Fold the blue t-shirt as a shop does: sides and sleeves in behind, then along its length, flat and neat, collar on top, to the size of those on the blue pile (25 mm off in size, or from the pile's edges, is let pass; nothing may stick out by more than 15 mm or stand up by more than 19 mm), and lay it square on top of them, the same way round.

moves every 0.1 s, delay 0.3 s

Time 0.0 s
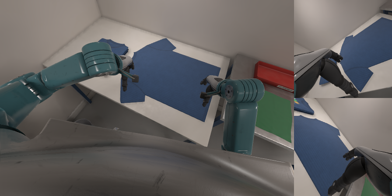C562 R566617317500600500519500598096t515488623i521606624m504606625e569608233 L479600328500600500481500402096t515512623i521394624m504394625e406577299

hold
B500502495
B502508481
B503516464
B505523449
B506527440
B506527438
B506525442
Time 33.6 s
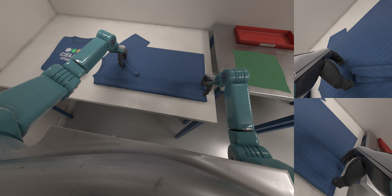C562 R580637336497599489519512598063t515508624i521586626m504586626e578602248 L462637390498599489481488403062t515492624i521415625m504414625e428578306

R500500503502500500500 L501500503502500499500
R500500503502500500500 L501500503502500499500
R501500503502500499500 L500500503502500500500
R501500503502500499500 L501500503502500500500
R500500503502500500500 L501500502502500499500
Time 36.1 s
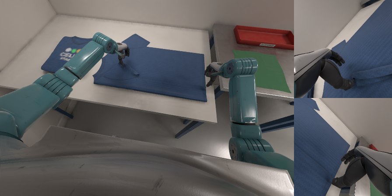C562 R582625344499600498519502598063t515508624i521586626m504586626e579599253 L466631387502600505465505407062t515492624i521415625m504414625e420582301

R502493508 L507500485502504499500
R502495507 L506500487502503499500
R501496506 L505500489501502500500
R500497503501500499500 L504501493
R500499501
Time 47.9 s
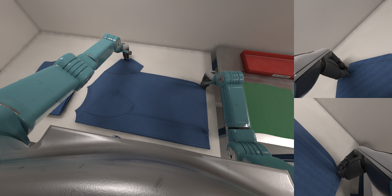C562 R583641345500600500519500598000t515534625i521549625m504549626e577601250 L466641401500600500481500402000t514463626i521450626m507450625e441571312

hold
hold
R500500499i497477487 L499497497
R499497497 L498491494500500500500
R499495496501500500500 L497486492501500500500
R500493496 L498484490
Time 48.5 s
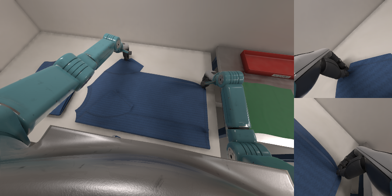C562 R583641345500600500519500598000t516536625i521549625m505548626e577601250 L466641401500600500481500402000t514462625i522450625m503450625e440572311

R500493496 L498484489501500500500
R499494496 L498484489
R499493496501500500500 L497483488
R499492495 L498483487
R499493494 L498483486501500500500
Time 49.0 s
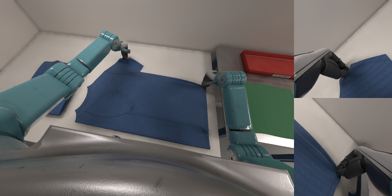C562 R583638343500600501519499598000t516536625i521549625m505548626e578602248 L465634396500600501481501402000t514462625i522450625m503450625e430577307

R499493494501500499500 L497482486e480501493
R500493494 L497481485
R499492494 L497481484500500499500
R499492494501500500500 L497482483501500499500
R499493494 L497483483
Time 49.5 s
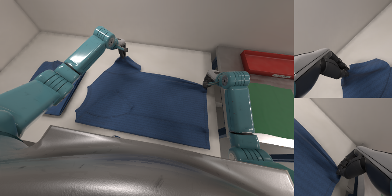C562 R582634340501600503519497598000t516536625i521549625m505548626e578603244 L464624389500600503481503402000t514462625i522450625m503450625e418579302

R499493493501500500500 L497482483501501500500
R499493493 L497483482
R499493493501500500500 L497483481501500500500
R499494492501500500500 L496485481
R498494492501500500500 L496486481
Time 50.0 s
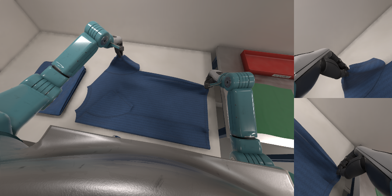C562 R581630337501600504519495598000t516536625i521549625m505548626e579604241 L462614379501600505480505402000t514462625i522450625m503450625e410580298

R498494493501500500500 L497486481500500499500
R499495493 L496487480501500499500
R499495492501500500500 L496489479501500500500
R499495492 L496490479501500500500
R499496492501500499500 L497491480501500500500
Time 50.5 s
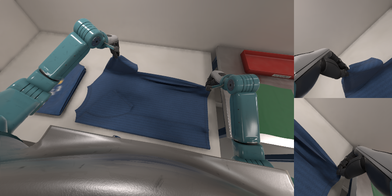C562 R580627333501600506519493598000t516536625i521549625m505548626e579604238 L460606369502600507481507402000t514462625i522450625m503450625e402580293

R498497492502500499500 L496493479501500500500
R498497492 L496494479
R499498491501500500500 L496495479501500500500
R499498492501500500500 L497497481
L498499487
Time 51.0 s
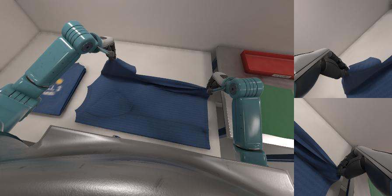C562 R580624329502600509519491598000t516536625i521549625m505548626e579605234 L458601359502600509481509402000t514461625i522450625m503450625e397579289

L499500495500500500500
hold
R500500500 L500500501
hold
hold
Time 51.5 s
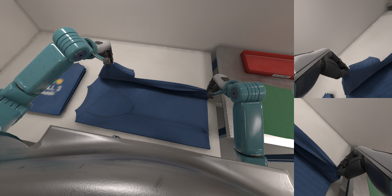C562 R579624326502599510519490598000t516536625i521549625m505548626e579605231 L456600351502599511481511402000t514461625i522450625m503450625e393579285

hold
hold
Le498496500
hold
hold
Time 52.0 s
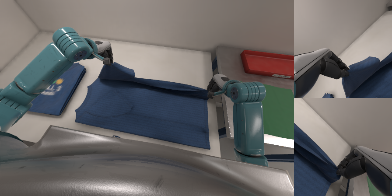C562 R579624326502599510519490598000t516536625i521549625m505548626e579605231 L456600352502599510481511402000t514461625i522450625m503450625e393579285

hold
hold
hold
hold
hold
L500500501 B499500500
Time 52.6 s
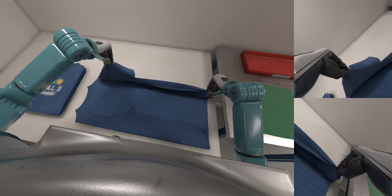C562 R579624326502599510519490598000t516536625i521549625m505548626e579605231 L456600352502599510481511402000t514461625i522450625m503450625e392578285

R501500502 L500500502 B498500500
R501500504 L501500504 B496500500
R501500507 L502500507 B493500500
R501500509 L502499509 B491500500
R502500510 L502499510 B489500500
R503500512 L502500512 B488500500
R503500514 L502500514 B486500500
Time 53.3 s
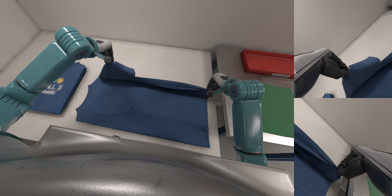C562 R580624329502599510519490598000t516536625i521549625m505548626e579605233 L457600355502599510481510402000t514461625i522450625m503450625e394579287

R502499515 L503499515 B485500500
R502500515 L503500514 B485500500
R503500515 L502500515 B485500500
R503500515 L503500515 B485500500
R502500514 L503499514 B486500500
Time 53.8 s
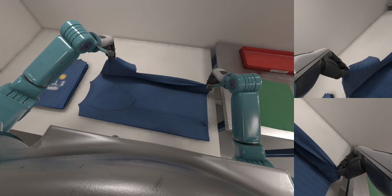C562 R581624337502599510519490598000t516536625i521549625m505548626e579604240 L458600362502599510481510402000t514461625i522450625m503450625e398579291

R502500513 L502500512 B488500500
R502500511 L502500512 B489500500
R502500509 L502500510 B490500500
R501500507 L501500507 B492500500
R501499505 L501500505 B495500500
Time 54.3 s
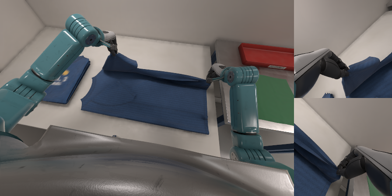C562 R583624344502599510519490598000t516536625i521549625m505548626e579602247 L460600369502599510481510402000t514461625i522450625m503450625e402578294

R501500503
hold
hold
R500500500
hold
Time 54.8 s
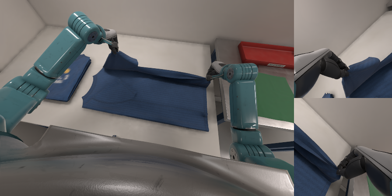C562 R583624346502599510519490598000t516536625i521549625m505548626e579601249 L460600371502599510481510402000t514461625i522450625m503450625e403578296

hold
hold
R499500496501500500500 L498500491
R499499493 L496500482501500500500
R499500491501500499500 L496501478
R499500491501500499500 L496503478501500499500
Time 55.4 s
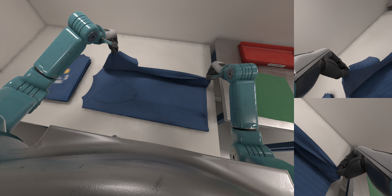C562 R583624345502599511519489598000t516536625i521549625m505548626e579601248 L460600370502599510481510402000t514461625i522450625m503450625e403578295

R498502492501500500500 L497505479501500499500
R498502492501500500500 L496506479501500500500
R499503492501500500500 L496507479501500500500
R499503492501500500500 L496509479501500500500
R499503492501500500500 L497510480501500500500
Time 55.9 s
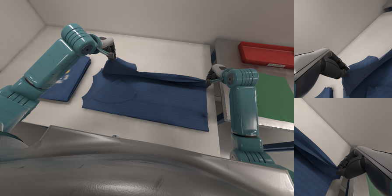C562 R582625341503599513519487597000t516536625i521549625m505548626e579603243 L458602359503599513481513403000t514461625i522450625m503450625e396580287

R498504492501500500500 L497511480
R498504492502500500500 L496513480501500500500
R499505492 L496514481
R499505493501500499500 L497514482
R499505494 L497515482501500500500
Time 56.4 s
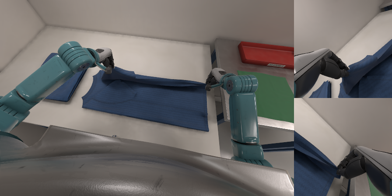C562 R581626337503599515519485597000t516536625i521549625m505548626e578605237 L456608348503599515481515403000t513461625i522450625m503450625e390581278

R498506493501500500500 L497516482
R499506493 L496516482501500500500
R499506493501500500500 L497516483
R499506494501500500500 L497517484501500500500
R499506494501500500500 L497517485e493498485
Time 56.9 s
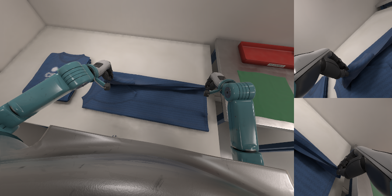C562 R581629333503599517519483597000t516536625i521549625m505548626e577606232 L454616338503599517481517403000t513461625i522450625m503450625e385582268

R499506494501500500500 L497517485501500499500e494497486
R499506495501500499500 L498517486
R499506495 L498517486501500500500
R499506495501500500500 L498516488
R499506495 L498515488
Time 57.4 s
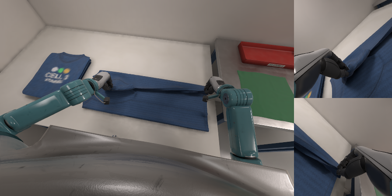C562 R580632330504598519519481596000t516536625i521549625m505548626e576606227 L452625330504598518481519404000t513461625i522450625m503450625e382581260

R499506496 L498514489501500500500
R500505496 L498514490
R500505497501500500500 L498513492
R500504497 L498511493
L499507495
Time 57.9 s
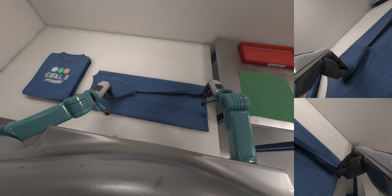C562 R579636328504598519519480596000t516536625i521549625m505548626e576607224 L451633324504598520481520404000t513461625i522450625m503450625e382582253

hold
hold
hold
hold
hold
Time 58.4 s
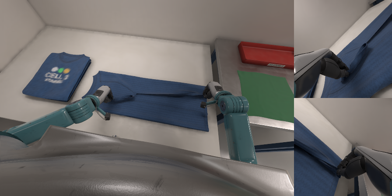C562 R579637327504598520519479596000t516536625i521549625m505548626e575607222 L451636322504598520481520404000t513461625i522450625m503450625e382582251

hold
R500500499499500500500t504535483i497480490m500490494 L500500499t506463481i497522488m502509494
R499501498498500500500t501514494i499500498m499507499 L500500498499500500500t503486494i499500499m501493500
R499500497498500500500t499485500i500525501m498529502 L499500497498500500500t501518500i500475502m500473501
R499500497498500500500t499471500i500537501m498533501 L499500497497500500500t501531500i499470501m499471501
R500500497498500501500t500466500i500531499m499525499 L499500497t501537500i499468498m499476500
R500500497498500501500t500480500i500516499m500515498 L500500497498500501500t501520499i500482498m500486499
R500500497498500500500t500494500m500507499 L500500497498500501500i500493498
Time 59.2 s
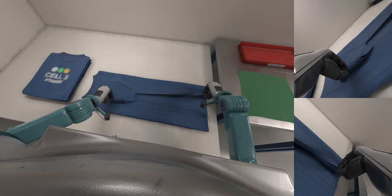C562 R579637326504598518519482596015t515534624i521562626m504565627e575607223 L450636321504598518481518403014t514465625i522438627m504434626e381582251

R499501497498500500500 L500500497498500500500t500500499i500499500
R499501497498500500500t500501500 L499500497498500500500t500499500
R499500497497500501500 L499500497498500501500
R500500497 L500500498498500501500
R500500497498500500500 L500500498498500500500
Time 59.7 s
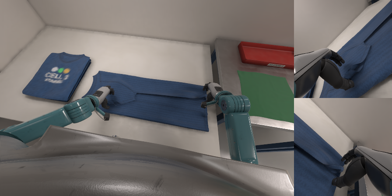C562 R579637324503599514519485597063t515508625i521586626m504586626e576607223 L450636319503599514481514403063t515492624i521414625m504415625e381581252

R500501497498500500500 L499500497497500500500
R499500497498500500500 L499501496
R499500497498500500500 L500500497498500501500
R499500497498500501500 L500500497498500500500
R500500497498500501500 L500500497498500500500
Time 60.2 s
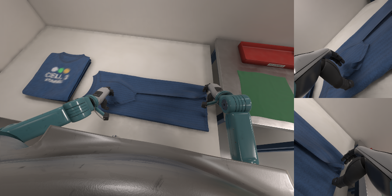C562 R579637322502599510519489598063t515508625i521586626m504586626e576607223 L450636317502599510481510402062t515492624i521414625m504414625e380581253

R500500497497500500500 L499500497498500500500
R500501497497500500500 L499500497498500501500
R500501498 L499500497497500501500
R500501497498500501500 L500501497
R499500497498500501500 L500500498498500500500
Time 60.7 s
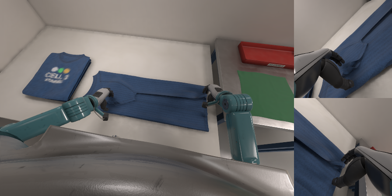C562 R578637321502600506519494598063t515508625i521586626m504586626e577606223 L449636316501600506481507402062t515492624i521414625m504414625e380580253

hold
hold
hold
R500501498499500500500 L500501498
R500502496498500500500 L500502496499500500500
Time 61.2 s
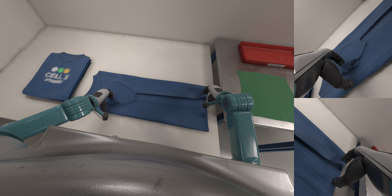C562 R578637320501600504519496598063t515508625i521586626m504586626e577606223 L449636315501600503481503402062t515492624i521414625m504414625e380580254

R499503495497500500500 L500503494498500500500
R499503495497500500500 L499503493498500501500
R499502494496500501500 L499502492498500501500
R498501492496500501500 L500501491498500500500
R498500492496500501500 L500500490497500500500
R498500491496500501500 L500500489497500501500
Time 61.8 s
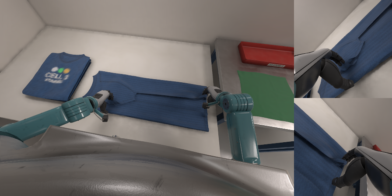C562 R578638317500600500519500598063t515508625i521586626m504586626e577606223 L449637312500600501481501402062t515492624i521414625m504414625e380580253

R499499491495500501500 L500500488497500501500e497496500
R499499490495500501500 L500500488497500500500
R498499489495500501500 L499499488497500500500
R498499488495500500500 L498499487497500501500
R498498488497500500500 L497497487
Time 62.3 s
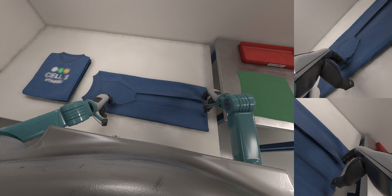C562 R577638312498600491519509598063t515508625i521586626m504586626e577606223 L449637306499600496481496402062t515492624i521414625m504414625e378578252

R498499488 L497495489
R497499487 L495493495
R498498487 L494492502
R498497490 L493492507
R499497493 L493491509
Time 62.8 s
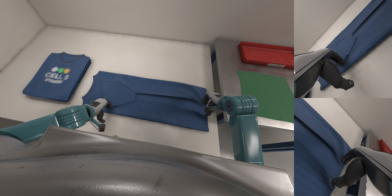C562 R575638306498599486519514597063t515508625i521586626m504586626e578606220 L448636300498600493481493402062t515492624i521414625m504414625e376576250

R499495495 L494491510
R499493496 L495492509
R499491497 L495493509
R500490498 L495494509
R500489499 L496495508
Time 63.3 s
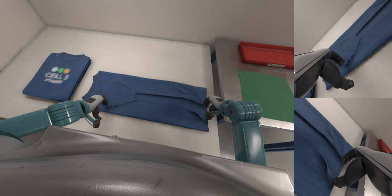C562 R574636301498599486519514597063t515508625i521586626m504586626e578606215 L444631304498600493481493402062t515492624i521414625m504414625e373570254

R500489498 L497495508
R500489498 L497495508
R500490499 L498496507
R499491500 L498497506
R500492500 L498498505
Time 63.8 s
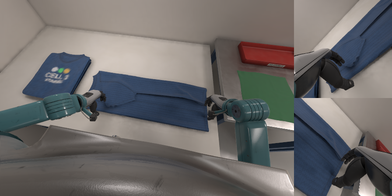C562 R574630300498599486519514597063t515508625i521586626m504586626e578606217 L442628308498600493481493402062t515492624i521414625m504414625e372567257

R500496500 L499499503
L500499502
hold
L500500500
R499500500t500502500i500498500m500497500 L500500500t500497500i500503500m500503500
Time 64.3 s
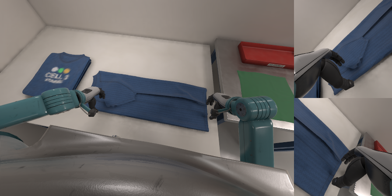C562 R574627300498599486519514597063t515508625i521586626m504586626e579606218 L441627311498600493481493402062t515492624i521414625m504414625e372566258

R494498500500498500500t500508500i500492500m500491500 L501499502500503499500t500491500i500508500m500508500
R488497500501495500500t500501500i500497500m500496500 L502497505500505499500t500499500i500501500m500501500
R483496500501493501500t500510499i500494499m500497499 L503496507500506500500t500490499i500506499m500503499
R480496500500492501500t500501500i500498500m500497500 L504496508500508500500t500499500i500502500m500502500
R479495500500491501500t500504500i500495500m500495500 L504495509500509500500t500496500i500505500m500505500
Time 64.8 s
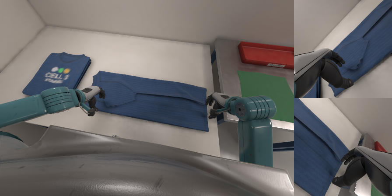C562 R572626300498599486517514598054t515512625i521581626m504581626e579606218 L441627311499600493479493403053t515487624i521419625m504419625e371565258

R476495500501491500500t500503500i500496500 L504495510501509499500t500498500i500504500m500504500
R474495500501490501500t501514498i499491499m500497499 L505495510501510499500t500497500i500502500m500501500
R472494500501489501500t500501500i500498500m500499500 L505495511500511499500t501482497i500511498m500505499
R470495500501488501500t500505499i500496499m500497499 L505494512500512500500t500499500i500501500m500502500
R469495500501487501500t499496501i500503501m500500501 L506494512500513500500t500493499i500505500m500504500
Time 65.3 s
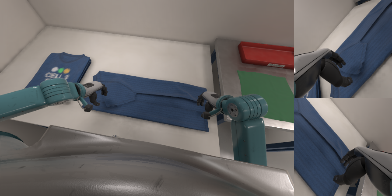C562 R560623300499599488499512599040t516520624i521574625m504575625e577606221 L444624317498600494462494408043t516482624i521424625m504423625e371563262

R467495499501487501500 L507495513501513499500t499508501i500496501m500500501
R466496499501487501500 L507496513501513499500
R465496500501486501500 L507496514500514499500
R464497500501486501500t500499500e496500516 L508497514500514499500
R463499500501485501500e502499518 L508498514500514499500
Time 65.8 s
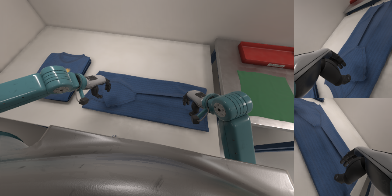C562 R543621300501599490476510597040t515520625i521575626m504575626e573607226 L447621323498600495442495419037t515479624i521427625m504426625e373563267

R463500500501485502500e499499518 L508498514501515499500
R463500500501485502500e500497520 L508498515501515499500
R462500500501485502500e500496522 L509500514500515499500
R462500501501485501500e501494525 L509500514500515500500
R461501500501485501500e497494525 L509500514501515500500
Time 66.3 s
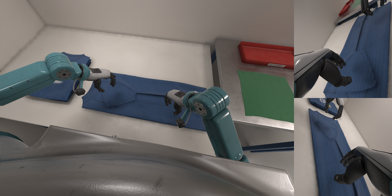C562 R523620301502600492451508587041t515519625i521575626m504575626e572606235 L452620331498600496422496438040t515481624i521426625m504426626e377566274

R461501500501485502500e497492527 L510500515501515499500
R462501500501485502500e494493525 L510502514500515499500
R464501501501485502500 L510502514501515499500
R464501501501485502500 L510502513501515499500
R464502500501486501500 L510502512501514499500
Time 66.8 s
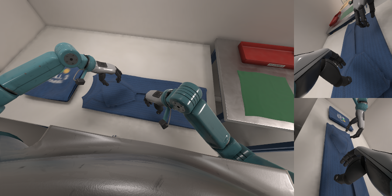C562 R502620301503600494429506570041t515519625i521575626m504575626e571603249 L457620338498600497408497462040t515481624i521426625m504426626e384570282

R465503500501487501500 L510502512500513500500
R467502501501487502500 L510503511500513500500
R468503501501487502500 L510503511501513500500
R470503500501488501500e485491516 L509503511501512499500
R471503500501489501500e490488520 L509503510500511499500
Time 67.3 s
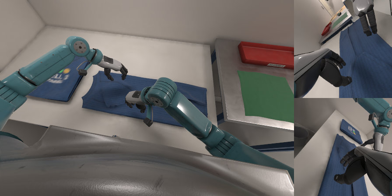C562 R484622302502600497413503549041t515519625i521575626m504575626e560601258 L462621345499600498401499487040t515481624i521426625m504426626e393574291

R473503501501490501500e492486521 L508504509500510500500
R475504501501490501500e492486520 L508504509501510500500
R478504500501491501500e492486518 L507503508501509500500
R480503500501492501500e493486517 L506503507500508500500
R482503501501493501500e493486516 L506503506500507500500
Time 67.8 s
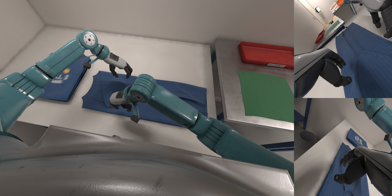C562 R468624302501600499405502530041t515519625i521575626m504575626e554594268 L467623350500600499400500508040t515481624i521426625m504426626e403575298

R485503501500494501500e494487514 L505503505501506500500
R492502500e497492508
R497500500500499501500 L501500501500501500500
hold
hold
